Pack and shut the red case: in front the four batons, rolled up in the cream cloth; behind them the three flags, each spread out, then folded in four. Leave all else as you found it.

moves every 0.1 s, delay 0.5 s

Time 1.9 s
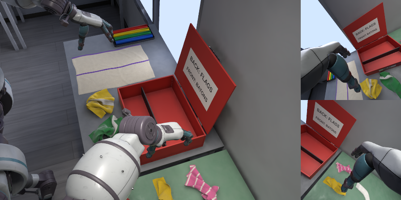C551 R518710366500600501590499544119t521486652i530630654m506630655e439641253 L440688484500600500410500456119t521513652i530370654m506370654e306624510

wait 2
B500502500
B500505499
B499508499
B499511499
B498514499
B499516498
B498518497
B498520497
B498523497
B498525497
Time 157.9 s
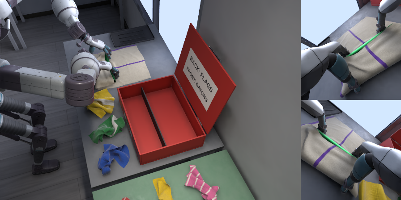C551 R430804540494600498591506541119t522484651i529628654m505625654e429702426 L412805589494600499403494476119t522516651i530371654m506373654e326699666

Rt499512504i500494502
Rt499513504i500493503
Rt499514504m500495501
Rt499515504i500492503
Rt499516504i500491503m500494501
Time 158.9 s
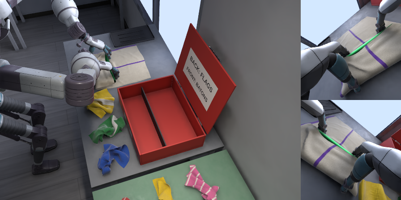C551 R429805539493600497591507541119t522485651i529630653m505627654e429702426 L412805589494600499403494475119t521516651i530371654m506373654e326699666

Rt499522505i500487503m500493500
Rt499523505m500492500
Rt499524506i500486504m500492501
Rt500525505i500486504
Rt500526506i500485504m501491501
Rt500527506i500484504m501490500
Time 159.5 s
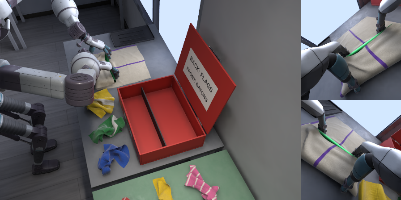C551 R429805539493600497591507541119t522485651i529629654m506626654e429702426 L412805589494600499403494475119t521516651i530371654m506373654e326699666

Rt500528506i500483504
Rt500529506i500482504
Rt499530506m500490500
R499504500500500499500m500489501
hold
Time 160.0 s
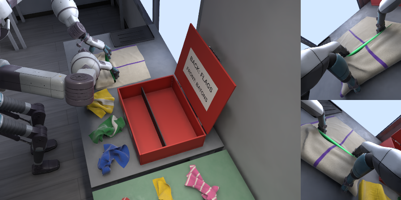C551 R429804539493600497591507541119t522486651i529629654m505626654e429702426 L412805589494600499403494475119t521516651i530371654m506373654e326699666

hold
hold
hold
hold
R501501500498499504500 L501500501499500505500
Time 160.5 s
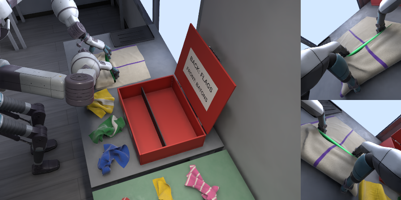C551 R429805540494600497591507540119t522485652i529629654m505626654e429702426 L412805589494600499403494476119t521516651i530371654m506373654e326699666

R503498500496499508500e501487504 L502497501498500510500e509484495
R504496501495500511500 L504495502497500512500
R504496501495500511500t500529505i500482504 L505494502497501512500t500472505i499517504m500510501
R504495501495500511500m500491500 L505494502497500512500t500473504i499517503m500510500
R504495501495499511500t499521502i500486502m500493500 L504494502497500512500i499515503
R505494502495499511500t500511500i500492501m500496500 L504494501497500512500t500485501i500511501m500505500
R505493503495500511500t500506499i500495500m500497500 L506492501497500512500t500492499i500507500m500504500
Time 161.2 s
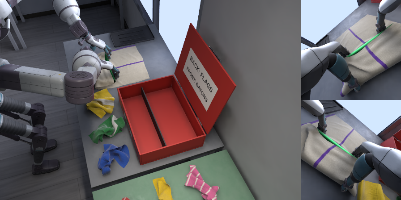C551 R430803540484599493590517540114t522491653i529626655m505624655e430698428 L412803589484599496404484476116t522510653i530374654m506375654e328694664

R506493503495500511500t500504498i500496499m500497499 L506492501497500512500i500505499m500504500
R506493503495500511500i500497499m500497500e502495511 L506493501497500512500t500497499i500503499m500504500e515490491
R506494502495500511500t499477497i500516497m500503500 L506494501497500512500t500496499i500504499m500505500
R505494502495500510500t499479498i500513497 L506494501497500511500t499521498i500487498m500496500
R504497501497500507500t500485498i500509498 L503497501498500508500t499520498i500488498m500495500
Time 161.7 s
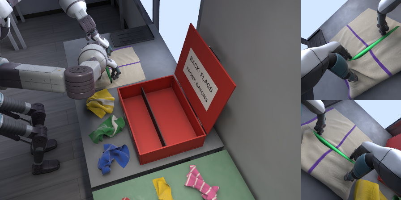C551 R431800540466593485585538538070t522519657i530607658m506613655e430695431 L413800589464593491410463477071t522481657i529393658m506386655e334689661

Rt500496499i500499499 Lt500505498i500503498m500508500
Ri500498500m500501500 L500500500t500497498i500507499m500508500
Rt500499500 Lt500499499i500502500m500502500
Lt500507500i501493500m500493500
Lt500509500i500491500m500491500
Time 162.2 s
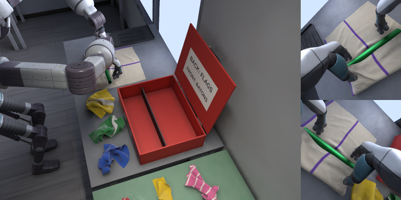C551 R433797541450584478577554534094t521502654i530617655m506614655e431694436 L415796590447584487419446480085t521493655i529387655m506387655e340687657

Li500494500
L500501500
L500501500
hold
hold
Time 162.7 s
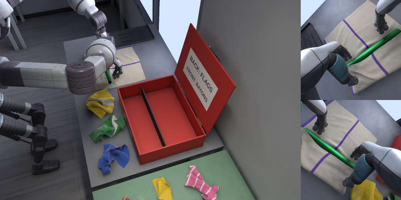C551 R433797541450584478576555534094t521501653i530615655m506615655e431694436 L415796590447584487419445480087t521496653i530388655m506388655e341687657

R504491501503493499500t500502500i500498500m500498500 L498490499502500493500
R508482502505487497500t500505500i500495500m500495500 L496480498504500487500
R513477503507483496500t500509500i500492500m500492500 L494472497504500483500e474482511
R515481503507483497500t500510500i500490500m500495500 L493474496504500483500t500498500i500501500m500501500
R520485504507483497500t500505500i500495500m500495500e498499491 L492480493503500486500t500494500i500504500m500505500
R522489504507483497500t500504500i500496500m500495500e498499491 L490488489503499489500t500491500i500507500m500508500
R523490505507483497500t500504500i500497500m500497500 L490493486503499491500t500495500i500510500m500510500
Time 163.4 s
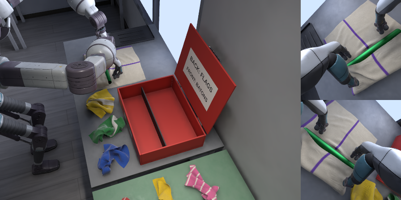C551 R434795541452585477575553540092t521502653i530614655m506614655e431693434 L415795590452587488416450479093t521499653i530385655m506385655e337685659

R523491504508483498500t500499500i500499500 L489495485503499492500t500496500i500504500m500505500
R523492504508483497500t500502500i500498500m500498500 L489496484502499492500t500496500i500504500m500504500
R523494504507483497500t500499500i501500500m500499500 L489497483502499491500t500497500i500501500m500501500
R524495505507483497500t500501500 L490499483502499491500t500490500i500507500m500504499
R524497505507484497500i500501500e500509498 L490500483503499491500t500499500i500502500m500501500
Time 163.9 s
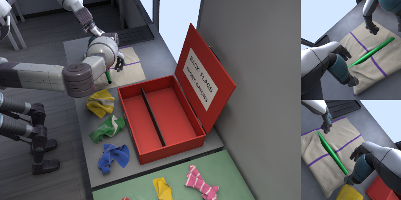C551 R443786543465590475562543566073t521512653i530604655m506605655e430693430 L412785586475597494407474476081t522492653i530390655m506391655e328681662

R525497504508484497500 L491500483503499492500t500494500i500503500m500502500
R524498504508483497500 L490500482503499492500t500503500i500498500m500499500e512504495
R524500504507483497500 L490501482502498492500e513506495
R524501504507483497500 L490502482503499491500e517508492
R525501505507483497500 L491502482503499491500e519509492
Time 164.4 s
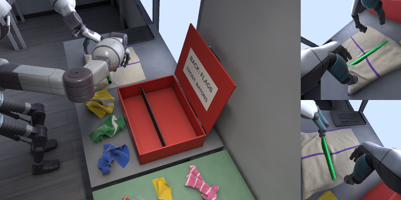C551 R456783545476595478540531586070t521513653i530603655m506603655e430698428 L407783578490599497404490473066t522485653i529398655m506398654e329683662

R524504504507483497500 L491504483503499491500e521512491
R524506504507483496500e500511506 L492505482502499491500e522514489
R524508504507483496500e501521511 L492506483502499492500
R524509504507483497500e500525513 L495504486502499494500
R520512504507484498500e501524516 L498503492
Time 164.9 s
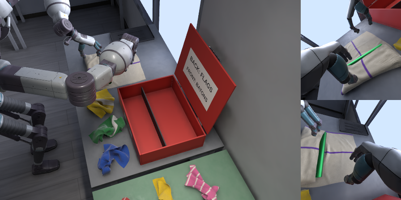C551 R468782548487598484514517597070t521513653i530603655m506603655e430706429 L403783570505600503404506471069t521487653i529397655m506397654e336686659

R513509502505490498500e501514510 L500502498501500499500
R505503501
R500499501500499499500
R499499500 L499500500
hold
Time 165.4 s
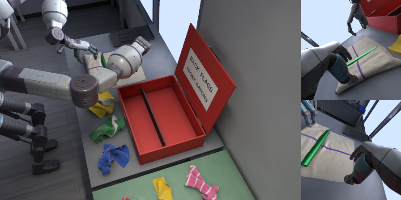C551 R480786550495600494485505599070t521513653i530603655m506603655e431716436 L400785562518598506407519470069t521487653i530397655m506397654e346692654

R502500500 L501501500 B499500500
R503500501 L503500501 B497500500
R505500502 L505500502 B494500500
R507499503 L508499503 B491500500
R510499504 L510500503 B489500500
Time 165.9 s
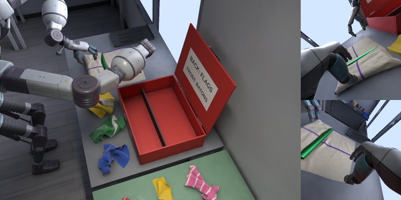C551 R483787551497600497479502598070t521513653i530603655m506603655e431718437 L400785562519598507407520470069t521487653i530397655m506397654e346692654

R513500504 L512500504 B487500500
R514501505 L514500505 B485500500
R515501505 L515500506e498497501 B484500500
R514500505 L514499505e499497500 B484500500
R514499505 L514499505e500497499 B485500500
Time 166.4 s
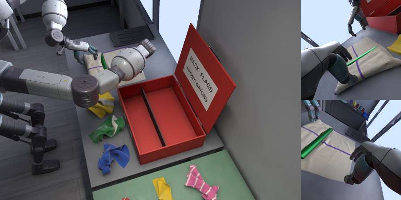C551 R483787551497600497479502598070t521513653i530603655m506603655e428719439 L401786562518598507407519470069t521487653i530397655m506397654e342692653

R513500505 L513500504e500497500 B486500500
R511500504 L512500504 B488500500
R509500503 L509500503 B491500500
R506500502 L506499502 B494500500
R503501501
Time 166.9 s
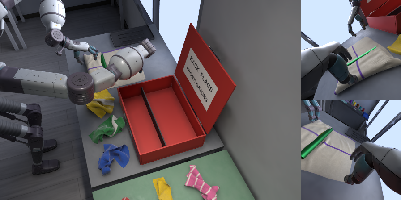C551 R483787551497600497479502598070t521513653i530603655m506603655e422720444 L400786562518598507407520470069t521487653i530397655m506397654e335691651

R501502501
hold
hold
hold
hold
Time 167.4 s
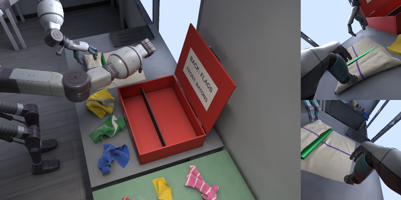C551 R482787550497600497479502598070t521513653i530603655m506603655e418720447 L400785562518598507407520470069t521487653i530397655m506397654e331690650

hold
Lt500505501i500495501m500497501
Lt500513501i500485501m500490501
Lt500519500i500482500m500481501
Lt500519498i500484498m500478499
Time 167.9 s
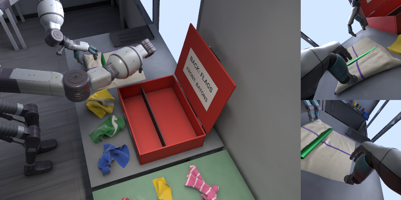C551 R483787551497600497479503598070t521513653i530603655m506603655e418720447 L400785562518598507407520470069t521487653i530397655m506397654e331690650

Lt500514498i500491499m500483499
Li500494499
Li500496499m500497500
Lt500501500
hold
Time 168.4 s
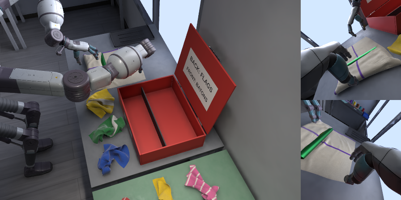C551 R483787551497600497479503598070t521513653i530603655m506603655e418720447 L400785562518598507407520470102t521503654i530380656m506382656e331690650

Rt500499500i500501500
Rt500493501i500508501m500504500
Rt500484501i500513502m500513501
Rt500480499i500521499m500521500
Rt501484498i500518497m500521499
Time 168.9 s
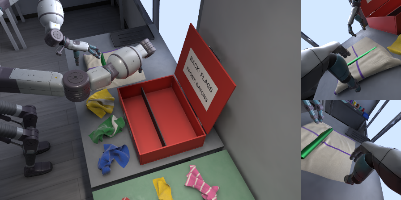C551 R483787551497600497479503598070t521513653i530603655m506603655e418720447 L400785562518598507407520470119t521514652i530373654m506369655e331690650

Rt500488498m500514499
Ri500505499
hold
hold
hold
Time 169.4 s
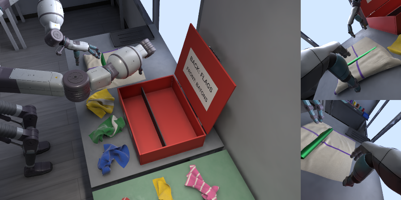C551 R483787551497600497479503598106t521495654i530622655m506621655e418720447 L400785562518598507407520470119t521514652i530373654m506369655e331690650

R501503500501498500500t500507502i500497501m500498500 L499503497500500498500t500496501i500501500m500503500
R502506500501497499500t500511502i500494501m500494500 L497506494501500497500t500493501i500505500m500506500
R503509500502496499500t500513501i500491501m500491500 L496509493501499496500t500490501i500507500m500509500
R504508500502496499500t500512500i500491500m500490500 L497508492501499496500t500489501i500505499m500510500
R504507500502496499500t500509500i500491500m500489500 L496509492501499496500t500491501m500511500
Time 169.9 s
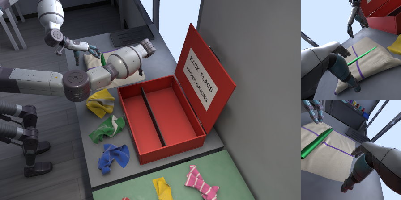C551 R483787551497600497479503598119t521486652i530630653m506630655e418720447 L400785562518598507407520470119t521514652i530373654m506369655e331690650

R503507500501496499500t500509500i500490500m500489500 L496508493501500496500t500495499i500505499m500511500
R503507500501496499500t500505500i500490500m500489500 L495508493501500496500t500497498i500507499m500511500e510510493
R502508501501496499500t500504500i500489500m500490500 L496507493501499496500t500495499i500510500m500511500e512507492
R502505500t500503500i500496500m500495500 L498505495t500492500i501504500m500505500e509507493
Ri500496500m500496500 Lt500496500i501504500m500504500e503504498
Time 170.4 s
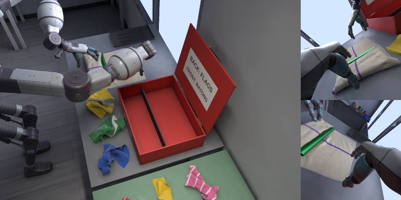C551 R484791551498600499473500596097t521502653i530618655m506619655e418724450 L399788559524597508408525469098t521501655i529384655m506381655e335696648

Rt500503500 Lt500496500i500504500
Rt500500499i500499500m500499500 Lt500497500m500501500
Rt500508500i500494500m500497500 Lt500499500i500501500m500501500
Rt500501500i500499500m500499500 L500503500i500501500m500502500
R501500500i500501500 L500508500t500497500i500504500m500505500
